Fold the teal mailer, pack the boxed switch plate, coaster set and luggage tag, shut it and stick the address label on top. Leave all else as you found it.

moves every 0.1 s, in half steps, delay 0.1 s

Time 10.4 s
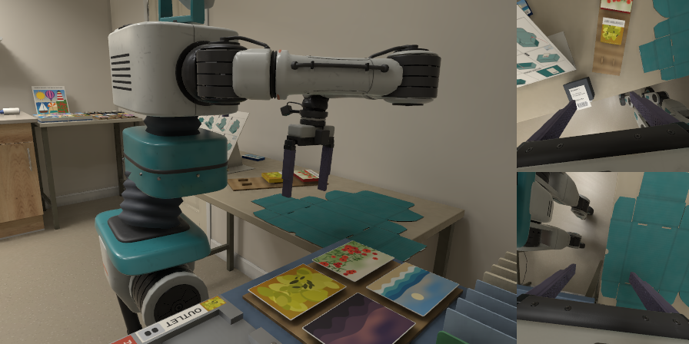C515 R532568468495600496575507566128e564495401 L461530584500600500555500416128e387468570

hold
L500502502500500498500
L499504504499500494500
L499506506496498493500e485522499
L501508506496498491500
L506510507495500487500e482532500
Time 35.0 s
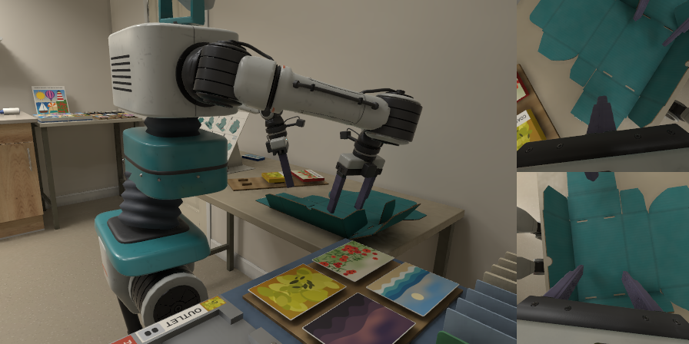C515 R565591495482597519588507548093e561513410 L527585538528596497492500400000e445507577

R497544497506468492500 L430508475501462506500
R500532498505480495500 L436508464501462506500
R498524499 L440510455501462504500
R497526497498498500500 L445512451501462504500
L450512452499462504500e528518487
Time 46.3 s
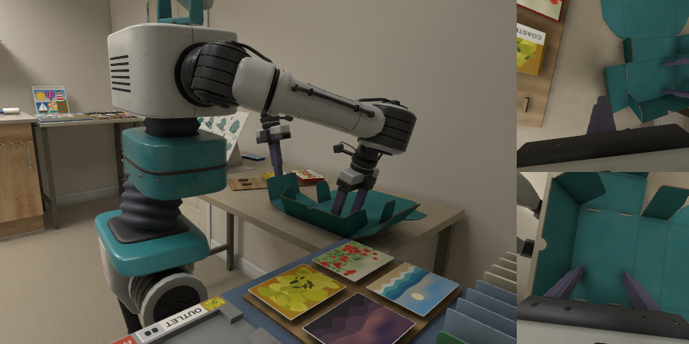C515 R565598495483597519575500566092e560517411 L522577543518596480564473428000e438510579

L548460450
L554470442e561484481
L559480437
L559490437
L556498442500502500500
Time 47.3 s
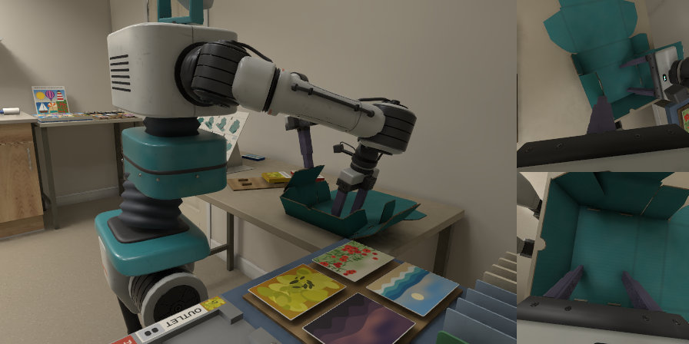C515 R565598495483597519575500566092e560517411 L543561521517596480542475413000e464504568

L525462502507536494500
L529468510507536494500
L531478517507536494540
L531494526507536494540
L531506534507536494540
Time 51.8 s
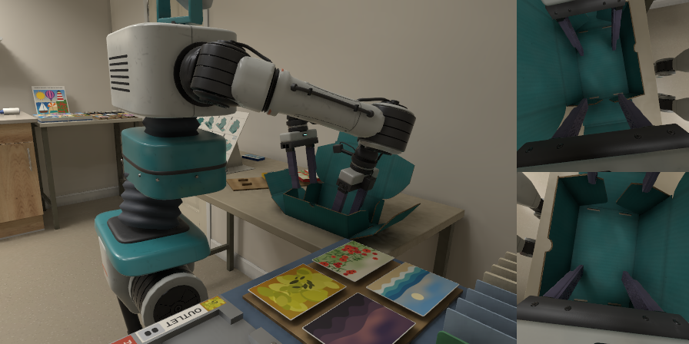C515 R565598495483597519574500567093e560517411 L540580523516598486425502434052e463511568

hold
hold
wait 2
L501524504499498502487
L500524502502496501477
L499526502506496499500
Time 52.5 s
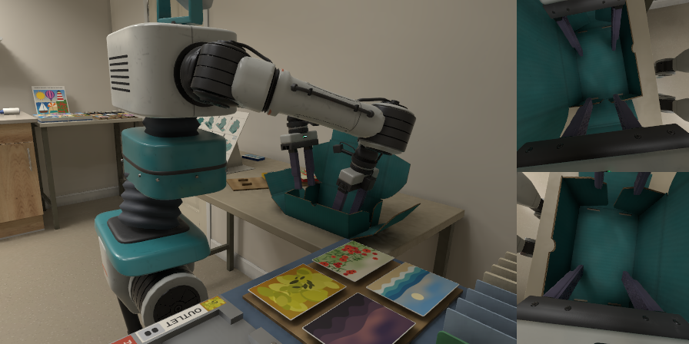C515 R565598495483597519574500567093e560517411 L540581523517598486426503433051e463511568

L499526502505498497476
hold
hold
L500514502500498502500
hold
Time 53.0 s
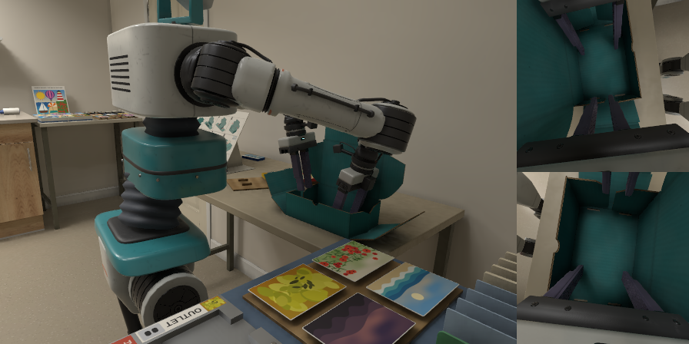C515 R565598495483597519574500567093e560517411 L540582523520597489427508432026e462512568

hold
R501502496
R504476493498506500460
R508444492497518505460e508470484 L499514502
R510424491496530507460e510460483
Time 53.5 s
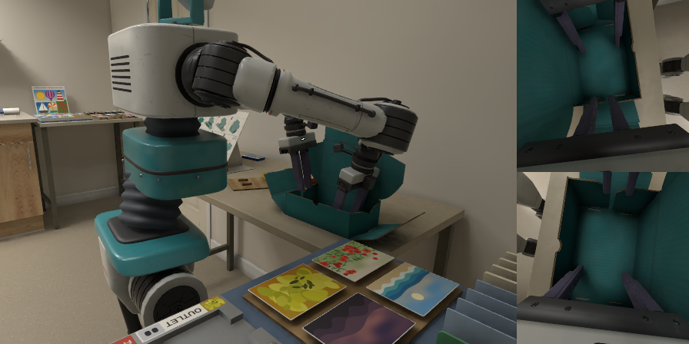C515 R565595494483597519576501565093e561514409 L540582523520597490427508432026e462512568

R512422489494534508460e510458481
R512422489494536510460
R513424487494536510460
R518428481492536510468
R528438471492534510500
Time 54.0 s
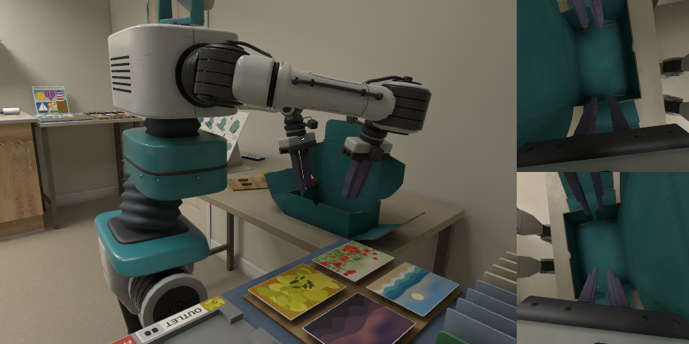C515 R568573490482596519593510536003e563505404 L540582523520597490427508432026e462512568

R540448460494534510500
R550462449494536510500
R555476446494536508500
R557488443492534508500e497488468
R558496441492534510500e498486474
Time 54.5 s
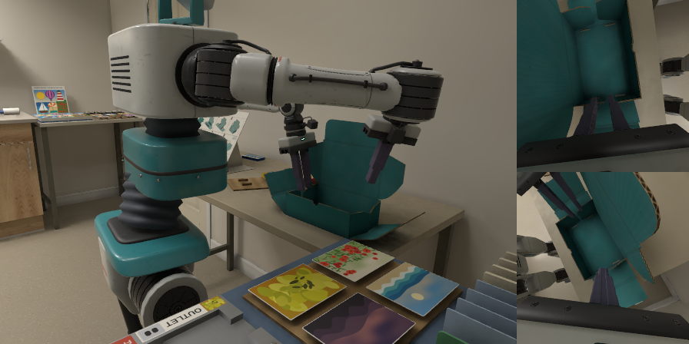C515 R580562478480596520598519503000e563500395 L540582523520597490427508432026e462512568

R556508442494536510500e498496476
R557520443494536508500
R555526444494534508500
R553530444492534508500
R549536447492536508500
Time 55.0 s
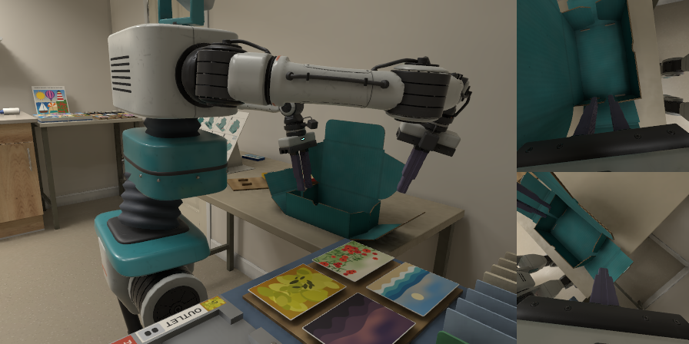C515 R595565462479595521591527470000e562501390 L540582523520597490427508432026e462512568

R546544452494536508500
R534558463494536508500
R521568477494536508500
R510564489494534508500
R500550498494532508500e499512502
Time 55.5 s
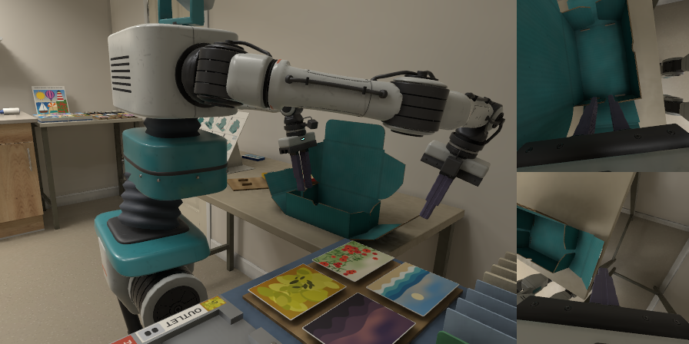C515 R604578452478595522575531442000e562506389 L540582523520597490427508432026e462512568

R487528513495520505500
R477504526
R474484531
R476468528
R469458536502500501500
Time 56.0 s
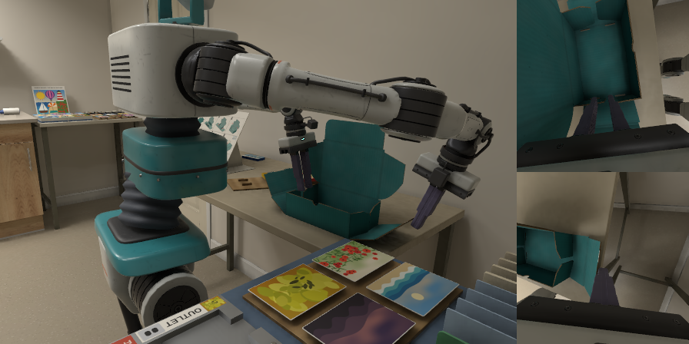C515 R600582457478595523564531430000e561506389 L540582523520597490427508432026e462512568

R463456542505500505536
R466462539508500506500
R472472531506500507540
R471480534501500504540
R466488539495500497540
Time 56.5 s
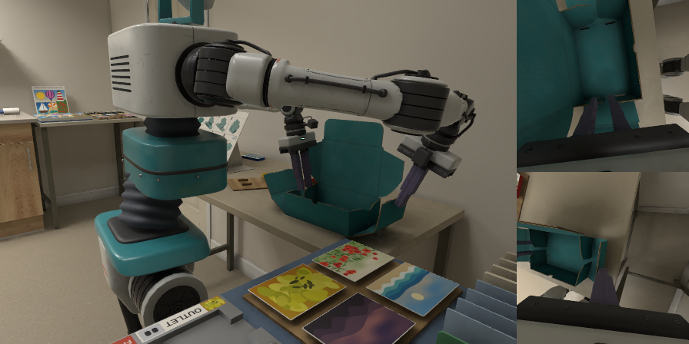C515 R591572466475593526563536431008e562504390 L540582523520597490427508432026e462512568

R461492544489500490540e505484519
R460496547487500487531e507478531
R465500541484500485500e507484539
R471506534484500485500
R478512528482500486500
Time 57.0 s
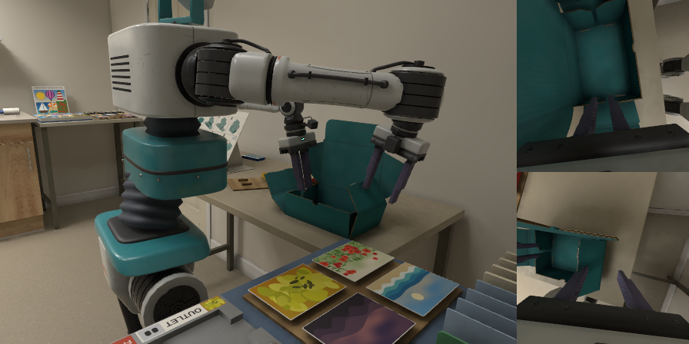C515 R581570477486598516566521428070e563500398 L540582523520597490427508432026e462512568

R481518523482500486500
R484522520482500486500
R487524515484500485494
R492524510489498490500
R496526507497498497503
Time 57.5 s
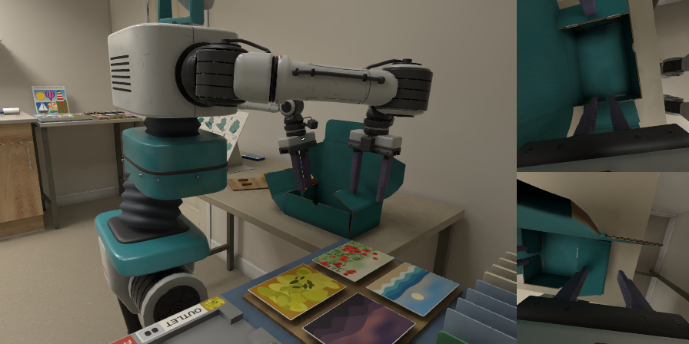C515 R576575482499600501568501426071e563500409 L540582523520597490427508432026e462512568

R496530507505500495500
R494532510510500489506
R497536507515500484500
R502538501516500482490
R504536499518500481500e498512464
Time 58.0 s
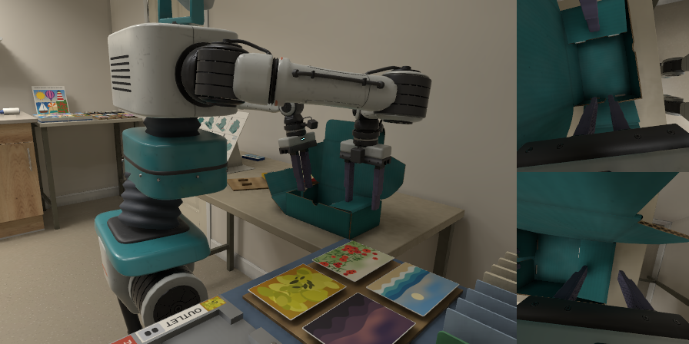C515 R575583484509599509568500426072e563504403 L540582523520597490427508432026e462512568

R504534499518500479477e497510462
R506532499518500479500
R507532496518500481497
R509534496518500481500
R509538496516500480478
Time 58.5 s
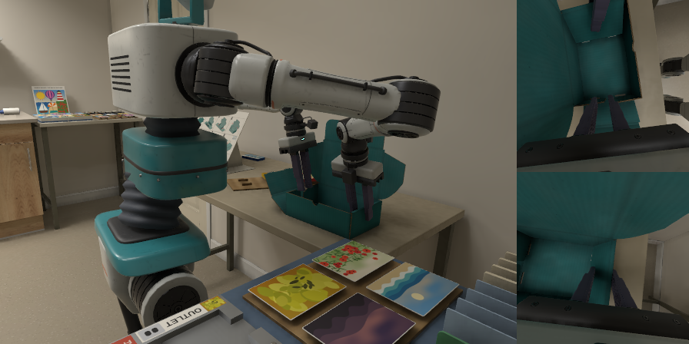C515 R576591484528592526568501426036e562509393 L540582523520597490427508432026e462512568

R513528493516500482500
R512522491515500484490
R510524491506500490490
R508524492497502497490
R509522494494502499490
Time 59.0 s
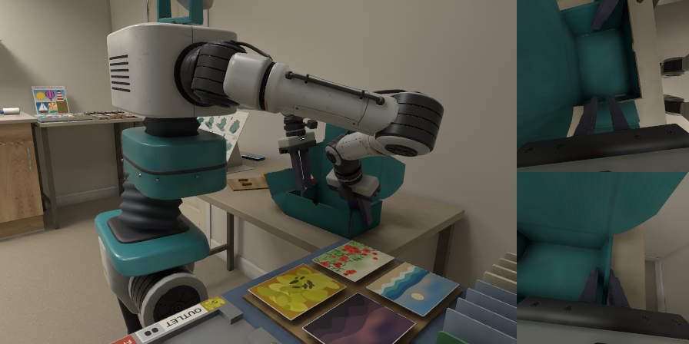C515 R577592483539583539569502427021e560512386 L540582523521597490427509432026e462512568

R509522494494502499490
R509522494494502499491
R507522496496502499492
R505522497496500501493
R504522499496500501494
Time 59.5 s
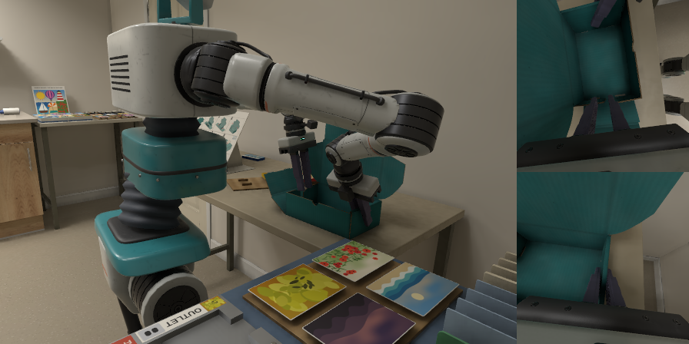C515 R578593482540583538568501427012e559513386 L540582523521597490427509432026e462512568

R502520500497500503495
R502520500497500503495
hold
hold
L497496505499500502508
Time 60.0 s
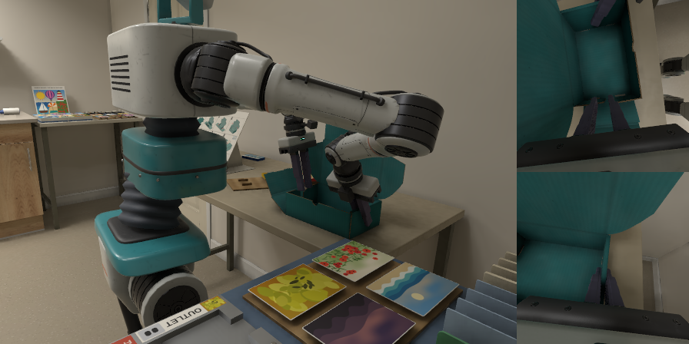C515 R578593482541583538568500427009e560513386 L540582523521597490427508432026e462512568

L495476505497498503500
L498466499493486504500
L502466489487472505473
L509468479485466506500
L516468474485466506500
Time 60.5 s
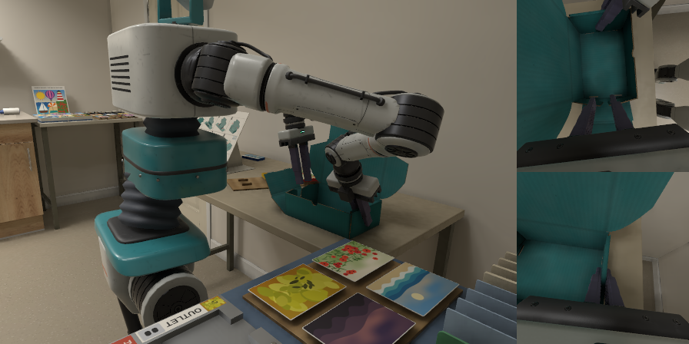C515 R578593482541583538568500427009e560513386 L539575522519597486437501422034e461510569

L523474468485466506500
L529482466485464506500e525494484
L535488465483464506500e526496481
L539494466484466504500
L539496466484466504500
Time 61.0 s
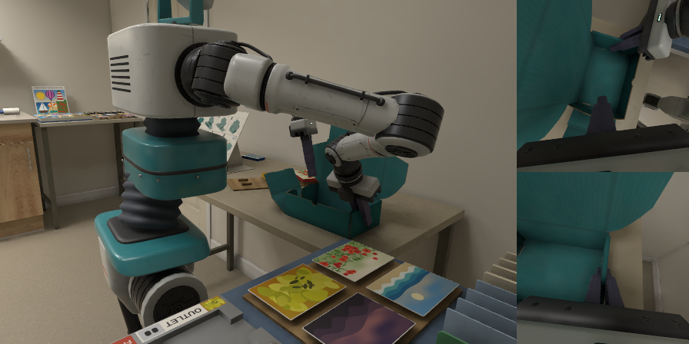C515 R578593482541583538568500427009e560513386 L546569513520596479467486407000e468509564

L540498468484466504500
L540500468485466506500
L542500469485464506500
L542502469484464504500
L543504471484466504500
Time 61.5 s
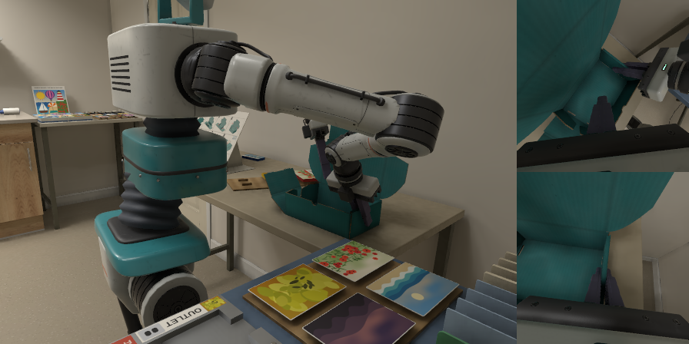C515 R578593482541583538568500427009e560513386 L557568504524593473499472404000e475512557

L543506473484466504500
L545506473484464504500
L545508475484464504500
L545508475484466504500
L545508475484466504500e522502470
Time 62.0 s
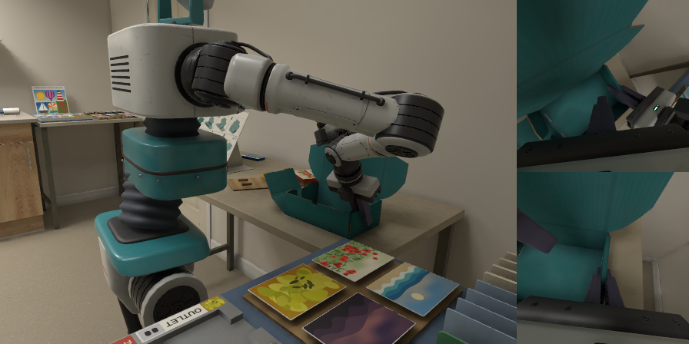C515 R578593482541583538568500427009e560513386 L568569496530590468531459414000e481515549

L545510475484466504500
L542516476484466504500
L540524476486468503500
L534528478492480502500
L528528481498492500500
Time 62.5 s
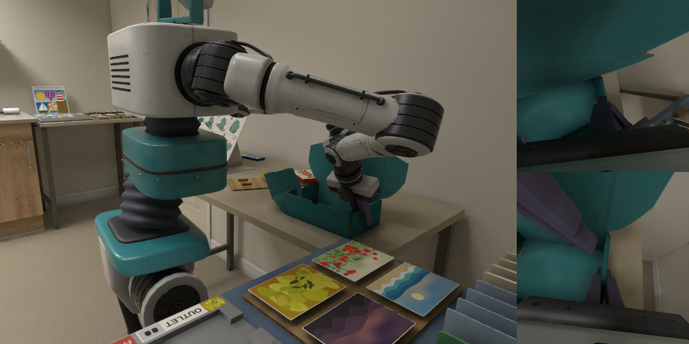C515 R578593482541583538568500427009e560512386 L579573489537587466556450434000e485517540

L520524487
L513520493
L507514496
L506508499
hold
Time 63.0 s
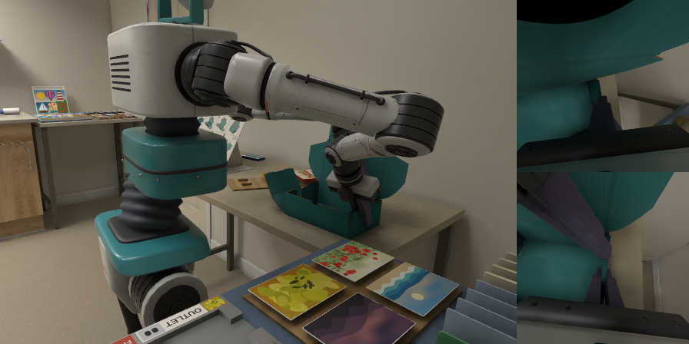C515 R578593482541583538568500427009e560512386 L582578486538587467557450435000e487518536

hold
hold
R502524500499500502505 L500514500
R504530501 L500524500
R504534501 L500526502
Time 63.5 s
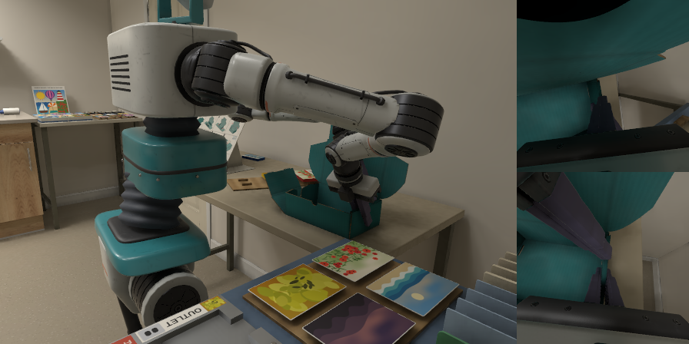C515 R578593482541583538568500427009e559513386 L582579486538586467557450435000e487519535

R504540501 L499528504
R504538499497502503505 L499536506
R504538499 L497540507
R504532499499502502500 L497542507
R504524499
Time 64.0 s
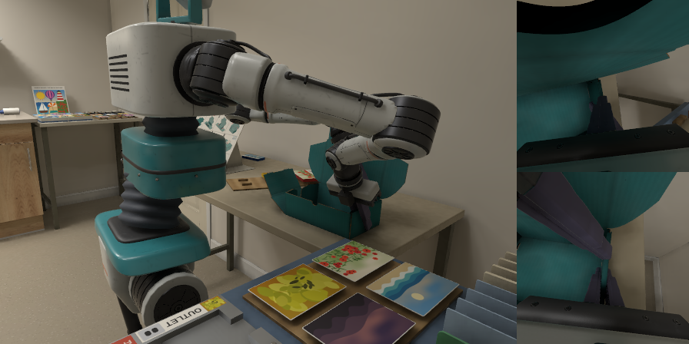C515 R578596482540584537568500427010e559514387 L582580486539585465556448436000e486521536

R504516499
R504508499
hold
R504506499
hold
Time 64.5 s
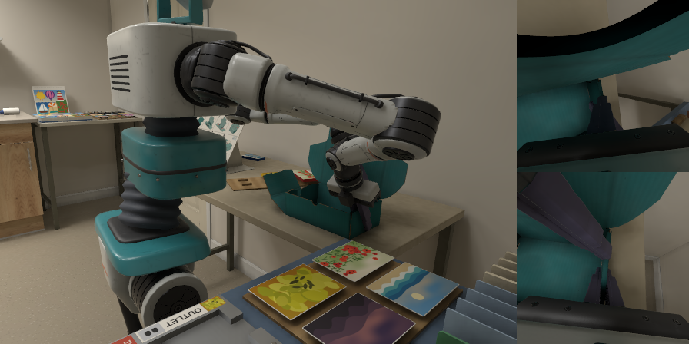C515 R578597482540584537568500427010e559514387 L582580486539585464556447436000e486521537

hold
hold
R504510501 L497544507
R504516501 L497550507
hold
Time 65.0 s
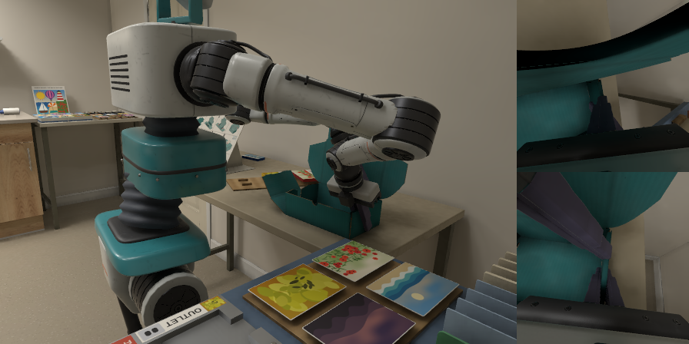C515 R578597482540584537568500427009e559514387 L582580486540585464556447436000e486521536

hold
R504512499
R504508499
R504506501
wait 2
R504506501500500500490 L499526506
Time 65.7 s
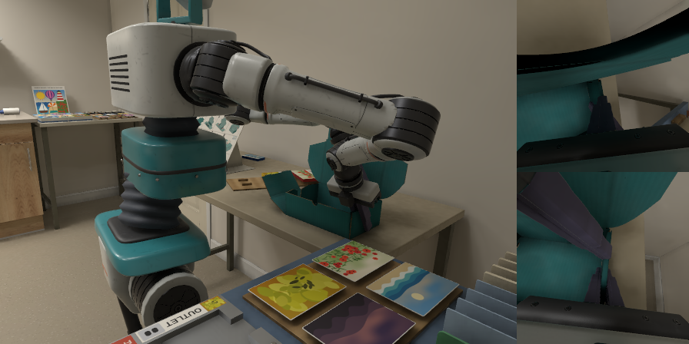C515 R578597482540584537568500427009e559514387 L582580486540585464556447436000e486521537

L497502507
L485482516e495480524
Re503492503 L470462530
R504506499 L450450543
L438448550
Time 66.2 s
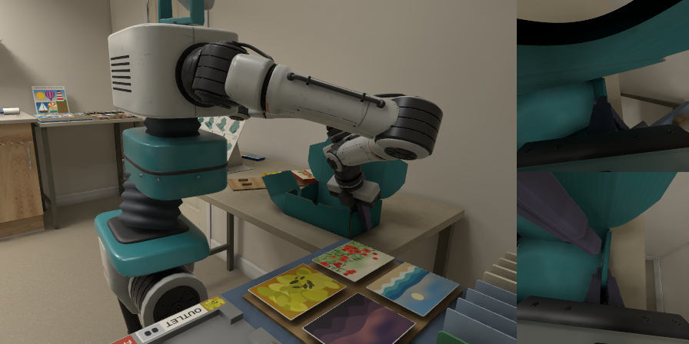C515 R578597482539584537568500427009e560513387 L576573492538586467557450435000e482517546

L428452554501500504500
L425460557501500506500
L424470561501502506500
L423480564502502508500e438482560
L423488567504500507500
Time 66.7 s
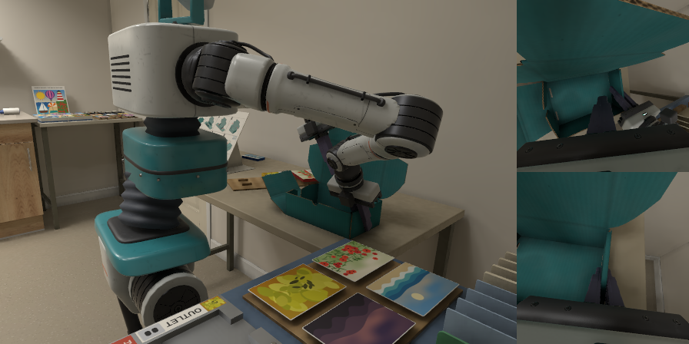C515 R578597482539584537568500427009e560513387 L555563508535588468559453434000e466514565

L424492569504500507500
L424494569502502508500
L426494571504502507500
L426496571504500507500
L426498571502500508500
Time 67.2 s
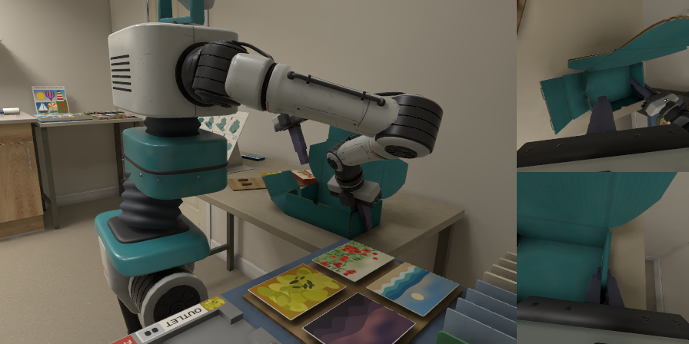C515 R579597482540584537568500427009e560513387 L535561527530591472562459433000e446511576

L429506572502500508500
L431516572503500505500
L435530571503502505500e428492515
L440542570504502507500
L456558556504500507500
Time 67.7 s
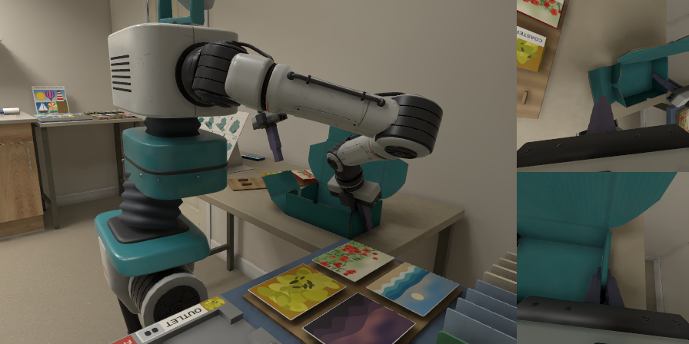C515 R579597482540584537568500427009e560513387 L516566546526593474563464431000e426510581

L468574538504500507500
L484572520503500505500
L499556504505500505500
L513532485
L525508474
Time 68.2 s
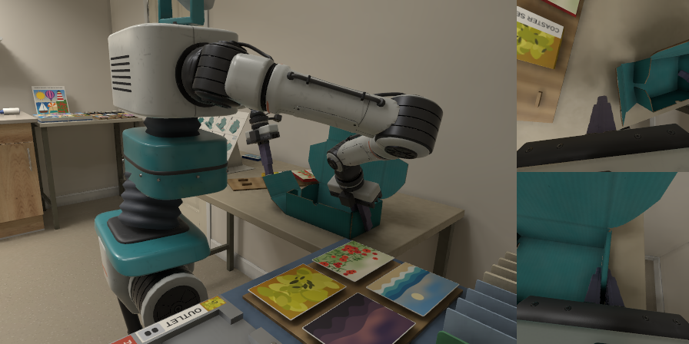C515 R579597482540584537568500427009e560513387 L513582550521595477564469430000e425515580

L528486471500498500500
L528472473
L530468470497500497500
L530468468495500495536
L528470471492500494500
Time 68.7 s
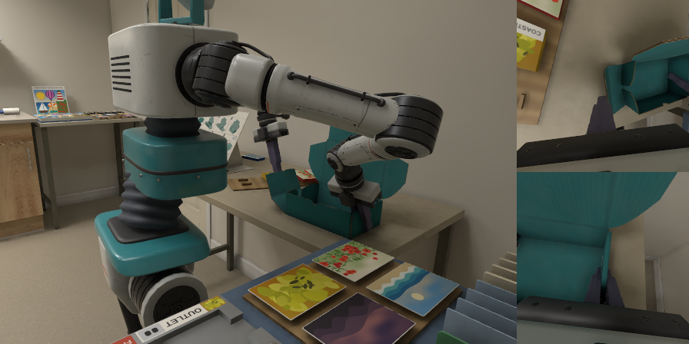C515 R579597482540584538568501427009e560513387 L520576543522594476565467431000e432515579

L526472471492500494540e518492498
L530480470498500499540
L534488463505500505540
L539492458511500510527
L543494455516500515500
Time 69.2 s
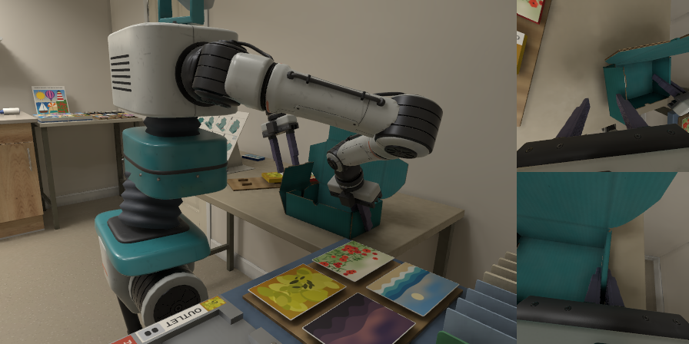C515 R579597482540584538568500427009e560513387 L529570533521595476565468431070e445513576

L538498460518500516500
L531506468518500514500
L525514476516500515500
L520518479516500515500
L518520481516500515497
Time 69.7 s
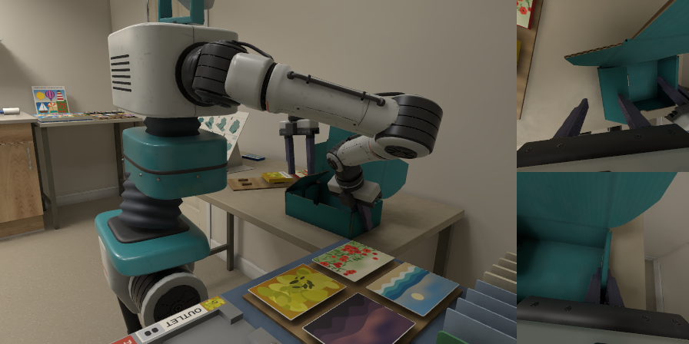C515 R579597482540584538568500427009e560513387 L537572524507599492568489428070e467510565

L515522484516500515494
L510524489511500510500
L506526492505500503510
L507530494505502495509
L511532493510502489506e500506498
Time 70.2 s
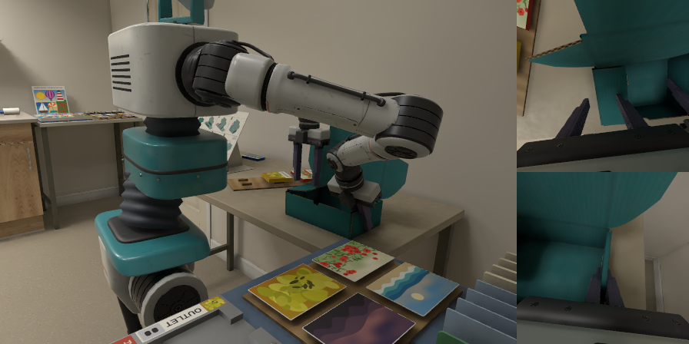C515 R579597482540584538568500427009e560513387 L540578521502600501568500427069e474511558

L507534496515500484500
L502536501518500481484
L499536504518500481500
L501534504518500481484
L499530504518500481500
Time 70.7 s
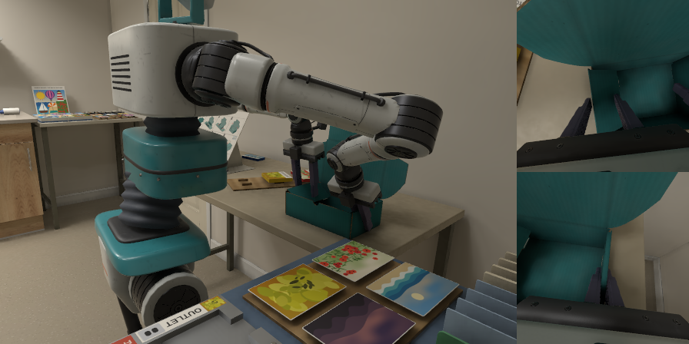C515 R579597482540584538568500427009e560513387 L541587521519597517568500427038e472514559

L497528507518500479500
L498532509518500479500
L498536509518500481476
L494528510519500483500e499514496
L491518512515500484500
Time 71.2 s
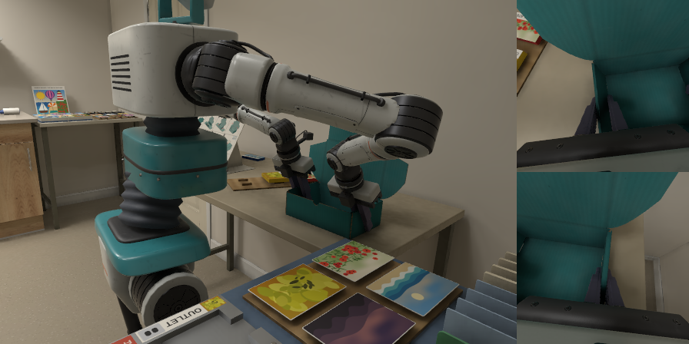C515 R579597482540584537568500427009e560513387 L540593523537587534568500427017e471518559

L494514510508500492500
hold
hold
R502506500498500500521 L497504507500498502485
hold
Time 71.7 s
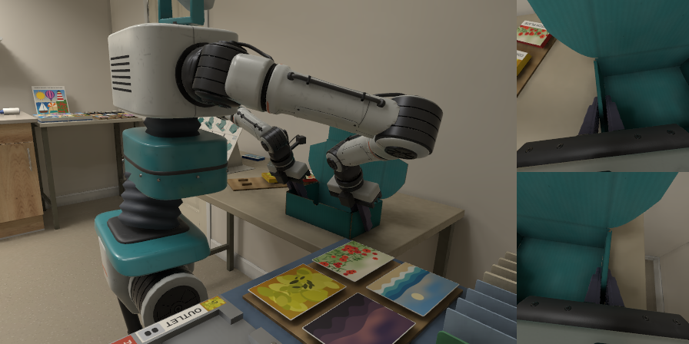C515 R578597482540584537568500427009e560513388 L539595524541584537568499427015e470520559

hold
hold
hold
hold
hold
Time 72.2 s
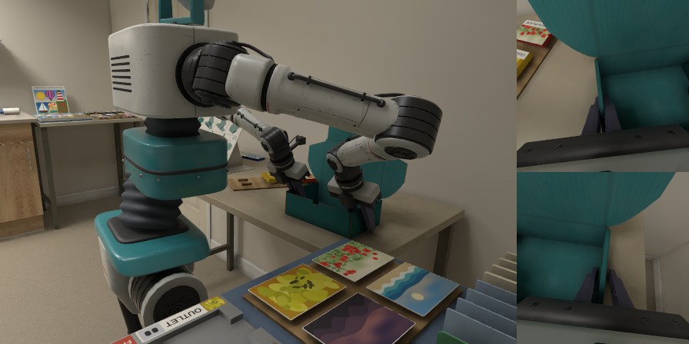C515 R579597482540584537568500427030e560514388 L539595525540584537568500427008e470520559

hold
L502500500498500500500
hold
hold
R498456499492500510500
